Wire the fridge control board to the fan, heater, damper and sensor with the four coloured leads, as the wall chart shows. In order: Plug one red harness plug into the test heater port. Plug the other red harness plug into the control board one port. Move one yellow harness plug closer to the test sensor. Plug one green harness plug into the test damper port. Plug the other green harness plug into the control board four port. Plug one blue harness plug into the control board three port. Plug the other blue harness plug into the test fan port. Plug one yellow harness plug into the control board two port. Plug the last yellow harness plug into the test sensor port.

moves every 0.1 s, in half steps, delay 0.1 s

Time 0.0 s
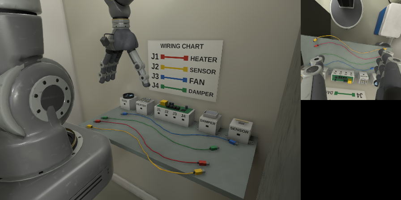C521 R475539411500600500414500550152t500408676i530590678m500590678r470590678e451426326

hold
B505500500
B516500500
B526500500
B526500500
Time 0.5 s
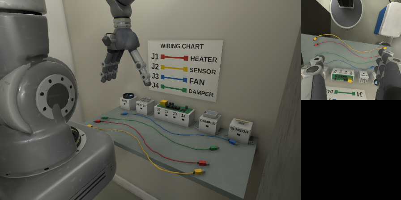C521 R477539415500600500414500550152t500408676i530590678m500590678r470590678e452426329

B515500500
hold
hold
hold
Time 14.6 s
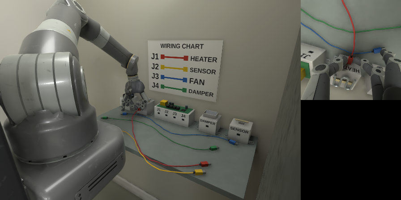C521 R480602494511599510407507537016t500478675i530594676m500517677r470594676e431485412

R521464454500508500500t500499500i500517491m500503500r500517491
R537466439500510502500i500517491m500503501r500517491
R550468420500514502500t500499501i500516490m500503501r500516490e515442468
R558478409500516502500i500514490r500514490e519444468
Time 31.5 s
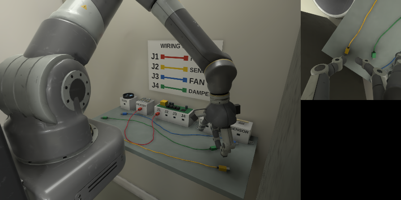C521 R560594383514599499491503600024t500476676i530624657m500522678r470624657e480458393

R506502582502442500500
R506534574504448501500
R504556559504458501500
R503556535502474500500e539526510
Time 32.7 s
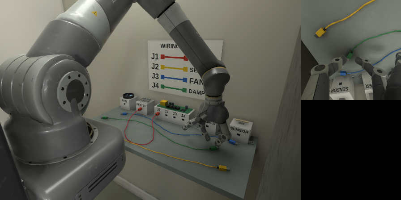C521 R562604406511599508440500580024t500476676i530625657m500522678r470625657e487463394

R500528500
R500524500
R500522498502500498500
R500518500t500505500m500495500
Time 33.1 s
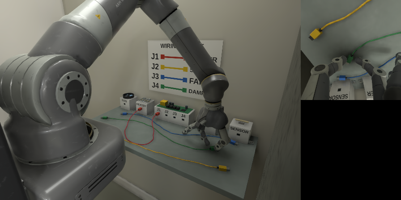C521 R562611405511599508440500580024t500476676i530625657m500522678r470625657e490467396

R500510500500500500500t500506500m500494500
hold
Rt500506500m500494500
Rt500505498i500499501m500492497r500499501
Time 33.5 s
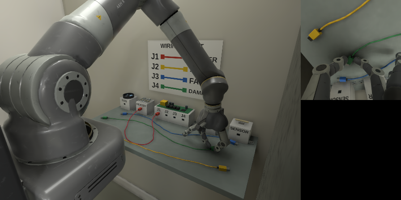C521 R562612405512599508440501580016t500479676i530625657m500518679r470625657e491468396

Rt500515494i500494505m500477490r500494505
Rt500524488i500493506m500465480r500493506
Rt500527487i500492506m500462478r500492506
R498502502i500492506r500492506
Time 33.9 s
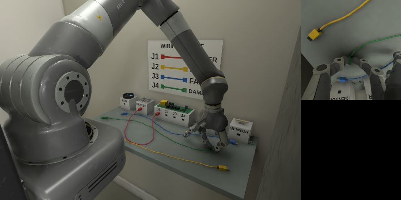C521 R562612405512599508440501580009t500481675i530618662m500514677r470618662e490468396

R498488502i500492506r500492506
R497470504i500492505r500492505
R499456506500496500500i500492505r500492505
R499452510500492500500i500492505r500492505
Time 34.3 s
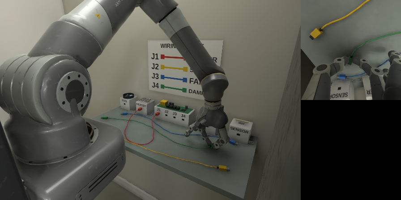C521 R562606406512599508439500579009t500482675i530609669m500514677r470609669e488465395

R498450528500482500500i500492505r500492505
R495452548498470500500i500492505r500492505
R493470564496458497500i500491504r500492504
R490492571496454497500
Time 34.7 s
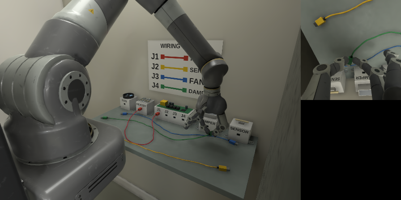C521 R561597414511599510426501568009t500482675i530601673m500514677r470601674e484461394

R493514566498458500500
R494526554500464500500i500498501r500497501
R495530536500476498500
R497528520500488498500
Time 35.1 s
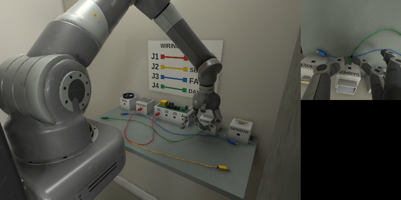C521 R560601427508599511410503543009t500482675i530595676m500514677r470596676e484465397

R499518510500494500500
hold
hold
hold
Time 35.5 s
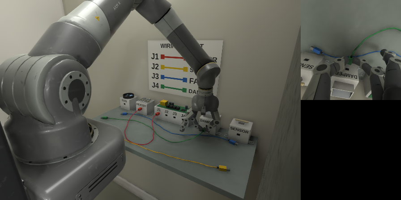C521 R560604429508599511408503539009t500482675i530595676m500514677r470595676e485468399

R505500509503498494500
R510500516503498490500
R506500513501498492500
R505500509
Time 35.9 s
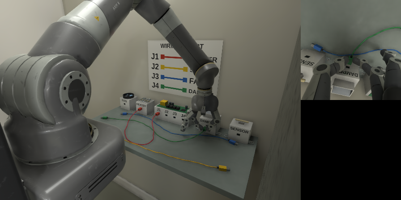C521 R561604431512598512408507538009t500482675i530595676m500514677r470595676e484468399

R505500507
R505500505
R505500507
R505500511
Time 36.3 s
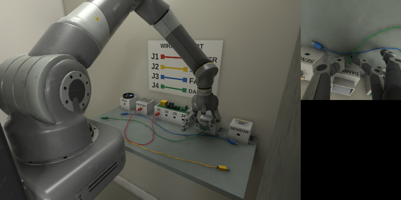C521 R562604433513598512408508537009t500482675i530595676m500514677r470595676e484469400

R508500513
R512498518
R515498524e510510503
R516500527e512510504
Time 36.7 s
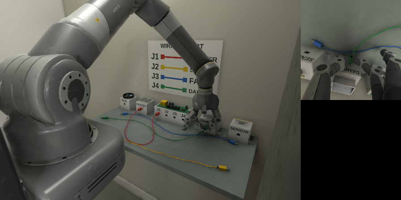C521 R563604434512599511408507537009t500482675i530595676m500514677r470595676e484471401

R518500529
R516502527
R514498526
hold
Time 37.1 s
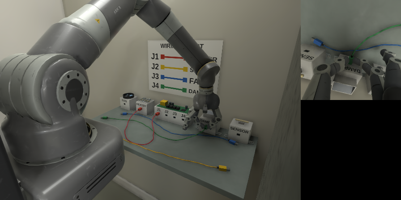C521 R564604435512599511408507537009t500483675i530595676m500515677r470595676e486472402

R508500517
R501498506
R498500502
R496500499
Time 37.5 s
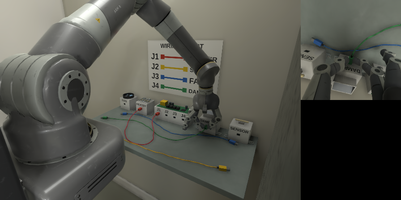C521 R564604435513598512408508538009t500483675i530595676m500515677r470595676e485471401

R496500499
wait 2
R498500502t500513494m500480491
R500500502t500501500m500499500
R500498500t500499500m500501500
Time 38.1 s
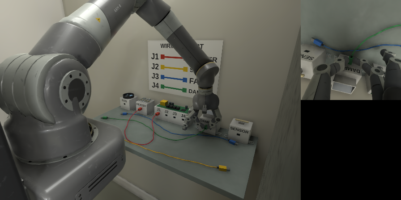C521 R564604435513598512408508538010t500482675i530595676m500515677r470595676e485470401

R500494500t500498500m500503500
R495480495t500497500m500503500
R485464492500496500500t500497499
R466458499500486502500t500497500i500509496m500503500r500509496
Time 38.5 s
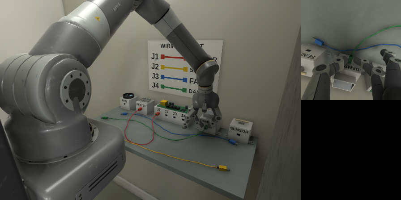C521 R562599434513598512407508536017t500479675i530595676m500518677r470595676e483467399

R445462514500476502500i500519490m500503500r500519490
R421468527500462502500t500498500i500520489m500503500r500520489
R402472536498452502500i500516489r500516489
R393478539498448502500t500498501i500512491m500502501r500512491
